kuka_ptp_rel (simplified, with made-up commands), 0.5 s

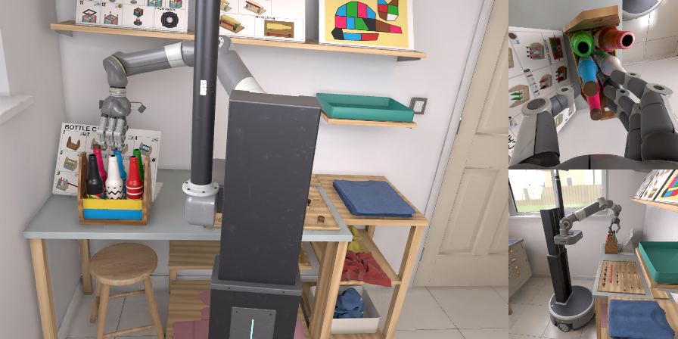R joints -21 63 58 69 -71 89 -126, 461 536 283, -11 2 -99, -99 8 11, 40, tips 0 -35 176, 30 38 178, 0 29 178, -30 38 178. Torso joints 845. Base. Camera -971 51 814, 92 -2 -38, 1 -100 9

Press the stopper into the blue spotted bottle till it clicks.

PTP_REL {A1 -1.43, A2 1.40, A3 -1.92, A4 -8.51, A5 0.80, A6 6.29, A7 -8.44}
GRIP(44.4)
SET_thumb({thumb_x 0.0, thumb_y 1.1, thumb_z 0.4})
SET_index({index_x 0.0, index_y -3.2, index_z 0.0})
SET_ring({ring_x 0.0, ring_y -3.2, ring_z 0.0})
